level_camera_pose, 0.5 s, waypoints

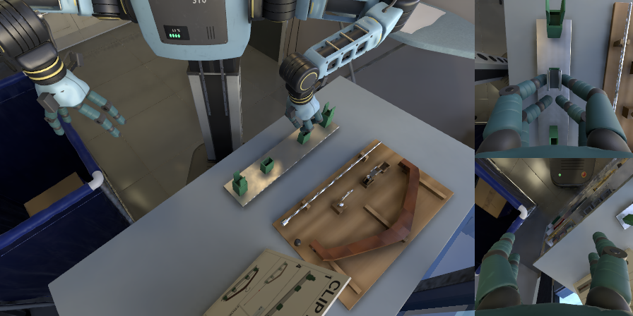R -347 408 376, 0 100 0, 100 0 -8, 112, tips 19 -66 131, 19 66 131, -19 66 131, -19 -66 131. L 178 568 510, 25 95 18, 65 -2 -76, 14, tips 19 15 131, 19 -15 131, -19 -10 129, -19 10 129. Base. Camera 682, -3 83 56, 100 4 0
R413602344500600500600500492112t500500500i500500500m500500500r500500500 L545642378525595518565498424014t500500500i500500500m500500500r500500500 B500500500

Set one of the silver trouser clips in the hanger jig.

L545647377525595518565498424000t500496499i500506498
